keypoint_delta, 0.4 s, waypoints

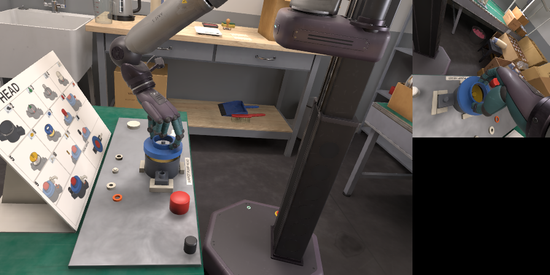R -66 401 682, 0 100 0, 88 0 -48, 52, tips 15 13 124, 24 80 125, 6 80 125, -10 42 56, -22 42 51. Camera 512, 6 49 87, 99 -12 0

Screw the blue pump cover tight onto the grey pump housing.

R501520500513500493487500507t501514498i499492499m500492498r500500500l501500500
